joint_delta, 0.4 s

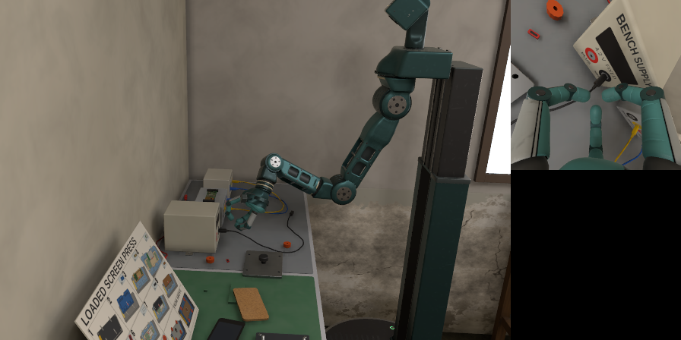R joints -7 19 99 33 -95 67, 587 112 74, 63 1 -78, 36 -89 28, 21, tips 0 -18 137, 16 9 137, -16 9 137. Torso joints 640. Base. Camera 441 1624 791, 5 -94 -33, -100 -6 3

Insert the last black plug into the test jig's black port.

R500494486499516490501t500500500i500500500m500500500 T510 B500500500
